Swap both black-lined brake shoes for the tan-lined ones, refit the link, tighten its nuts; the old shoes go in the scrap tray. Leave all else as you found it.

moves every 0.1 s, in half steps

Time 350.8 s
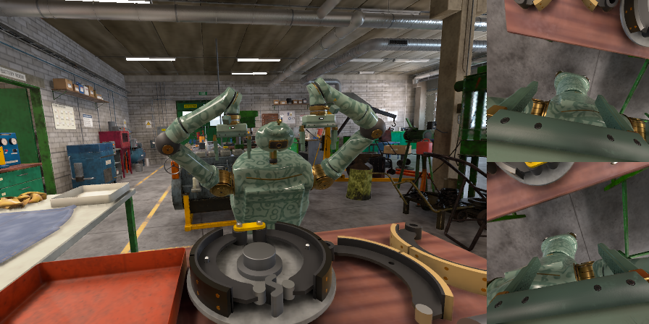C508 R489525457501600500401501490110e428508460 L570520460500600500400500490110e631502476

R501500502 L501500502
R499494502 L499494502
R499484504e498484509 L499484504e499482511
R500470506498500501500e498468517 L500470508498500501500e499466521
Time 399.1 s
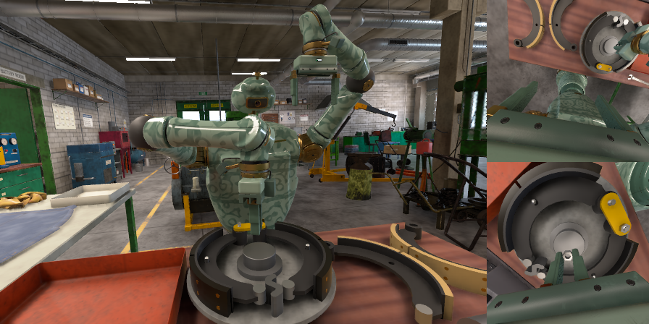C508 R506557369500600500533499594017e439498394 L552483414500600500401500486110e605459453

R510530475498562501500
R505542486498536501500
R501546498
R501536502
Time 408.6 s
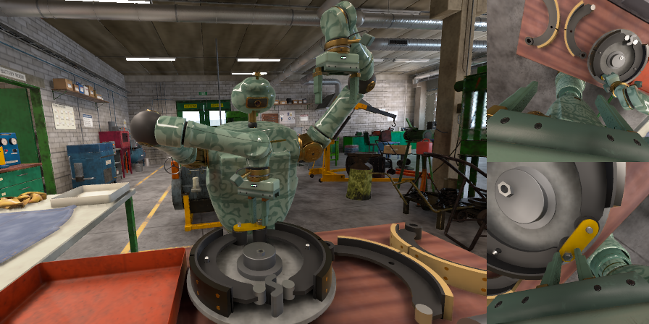C508 R509565400500600500420500560026e439495395 L567483411500600500405500469110e611458461

R500498500498614501500
R501500502500614500500
R499500502499614498500
R500500500498612499500
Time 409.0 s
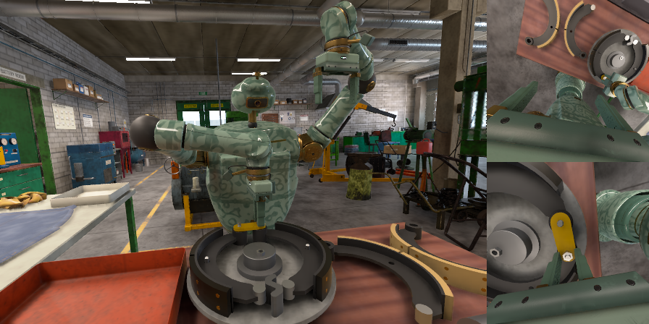C508 R509565400500600500492500600026e438498394 L567483411500600500405500469110e611458461

R500500500498612501500
R501498502500614500500
R499500502500614500500
R500500500498614501500
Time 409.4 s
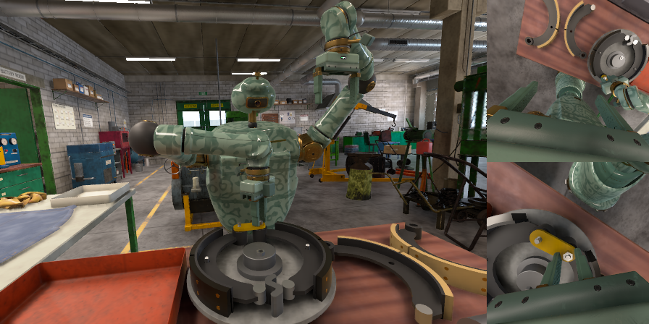C508 R509565400500600500569500573026e438502393 L567483411500600500405500469110e611458461

R500500500498612501500
R501498502499612498500
R499498502499614498500
R498500501500614500500
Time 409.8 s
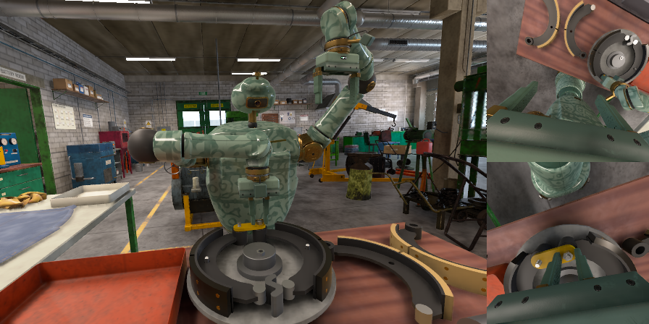C508 R509565400500600500600500498026e437507392 L567483411500600500405500469110e611458461

R501500502500614500500
R502498501498614501500
R501500502498612501500
R500500500500608500500
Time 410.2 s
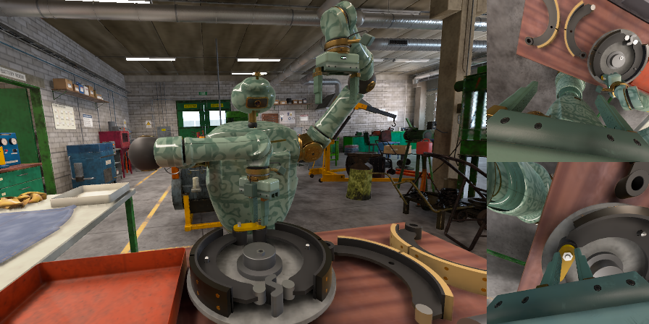C508 R509565400500600499565500424026e438512391 L567483411500600500405500469110e611458461

R500500500500590500500
R499500502500564500474
R499498502500534500500
R500498500500504500500
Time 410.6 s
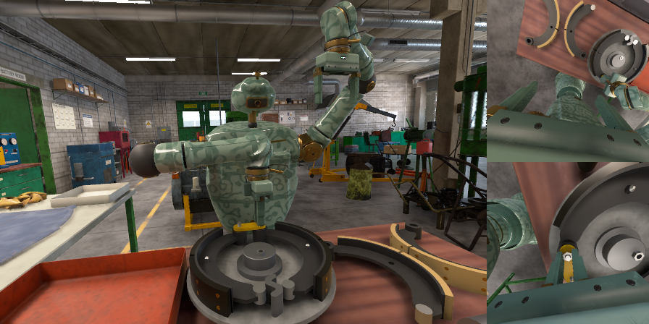C508 R509565400500600500521500402016e438515391 L567483411500600500405500469110e611458461

R501498502500456500500
R501498502500412500500
R501498502501390502500
R498498501501390502500
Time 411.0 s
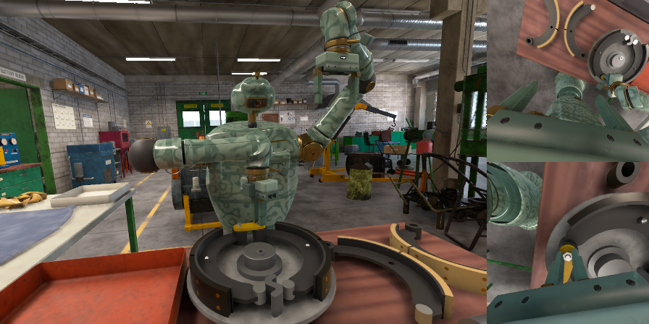C508 R509565400500600500568500426016e438511391 L567483411500600500405500469110e611458461

R498498501501410502500
R498498501501436502510
R500498500501466502500
R500498500500488500500
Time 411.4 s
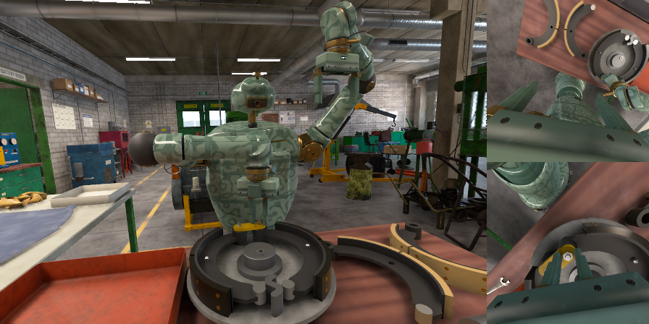C508 R509565400500600500595500467026e438508392 L567483411500600500405500469110e611458461

R499500502500498500500
R499500502
hold
hold
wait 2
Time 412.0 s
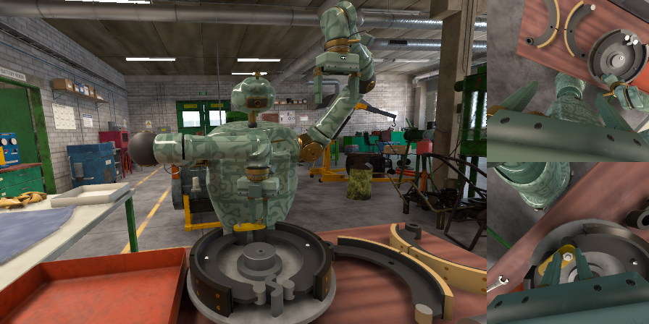C508 R509565400500600500595500468026e438508392 L567483411500600500405500469110e611458461

R500498500500546500500
R500498500500592500500
R501500502500612500500
R501500502498610501500
